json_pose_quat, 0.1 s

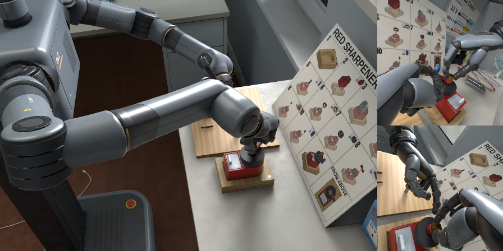R 569 -273 994, 0 -1 -100, 72 69 0, 2, tips 14 34 123, 25 60 124, 6 45 64, -14 42 57. L 530 -202 969, -38 -80 -47, -90 43 0, 0, tips 35 -77 94, 29 -110 120, 6 -40 65, -13 -37 60. Base. Camera 389 -866 1690, 3 70 -71, 99 -12 -7
{"right": {"position": [0.569, -0.273, 0.994], "rotation": [0.001, 0.394, 0.919, -0.003], "gripper": 0.002, "thumb": [0.014, 0.034, 0.123], "index": [0.025, 0.060, 0.124], "middle": [0.006, 0.045, 0.064], "ring": [-0.014, 0.042, 0.057]}, "left": {"position": [0.530, -0.202, 0.969], "rotation": [0.434, 0.460, -0.725, 0.274], "gripper": 0.000, "thumb": [0.035, -0.077, 0.094], "index": [0.029, -0.110, 0.120], "middle": [0.006, -0.040, 0.065], "ring": [-0.013, -0.037, 0.060]}, "base": [0.000, 0.000, 0.000]}

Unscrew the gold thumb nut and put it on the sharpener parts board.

{"right": {"position": [0.570, -0.271, 0.993], "rotation": [0.001, 0.220, 0.975, -0.003], "gripper": 0.000, "thumb": [0.024, 0.061, 0.112], "index": [0.023, 0.035, 0.111], "ring": [-0.013, 0.043, 0.057]}, "left": {"index": [0.030, -0.110, 0.121]}}
